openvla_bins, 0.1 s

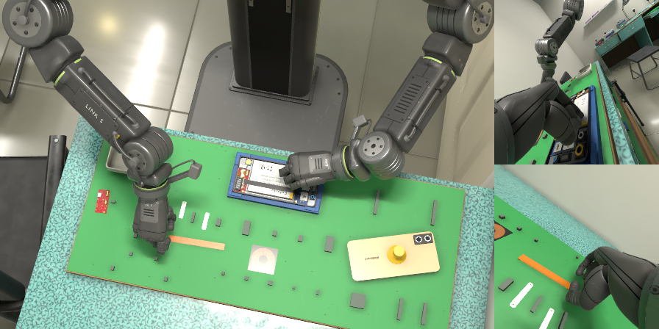R -145 134 1468, 19 37 91, -21 92 -34, 5, tips 15 27 89, 15 52 90, 5 37 61, -8 34 55, -18 33 49. L 83 13 1505, -36 25 90, 93 2 36, 0, tips 17 -37 67, 14 -42 105, 5 -36 63, -8 -34 55, -19 -33 50. Base. Camera 1462, -3 -33 -94

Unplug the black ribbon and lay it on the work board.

140 118 129 128 127 128 8 128 128 128 128 128 128 128 128 128 128 128 128 128 128 128 128 128 128 128 128 128 0 128 128 128 128 128 128 128 128 128 128 128 128 128 128 128 128 128 128
